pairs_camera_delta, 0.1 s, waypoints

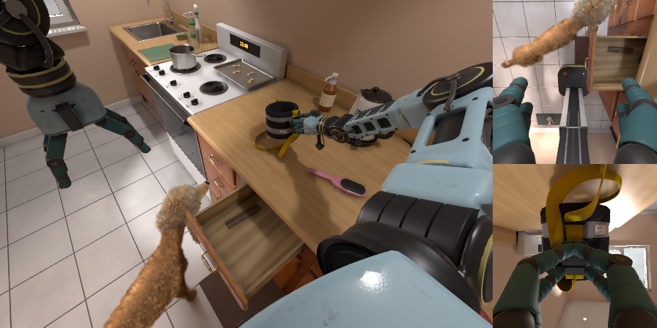R 196 -163 814, -46 -26 85, -86 38 -35, 0, tips 18 -6 128, 19 3 128, -19 20 131, -19 -21 131. L -255 -13 372, 0 67 74, 79 -46 41, 112, tips 19 66 131, 19 -66 131, -19 -66 131, -19 66 131. Camera 851, 0 -67 -74

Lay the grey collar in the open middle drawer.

R: position x=+0 y=-4 z=-5 rotation rx=+0.2 ry=-0.2 rz=+0.0 thumb thumb_x=+0 thumb_y=+20 thumb_z=-12 index index_x=+0 index_y=-30 index_z=-23 middle middle_x=+0 middle_y=-41 middle_z=-26 ring ring_x=+0 ring_y=+42 ring_z=-26 | L: position x=+0 y=-3 z=-4 rotation rx=-0.1 ry=+0.0 rz=+0.0
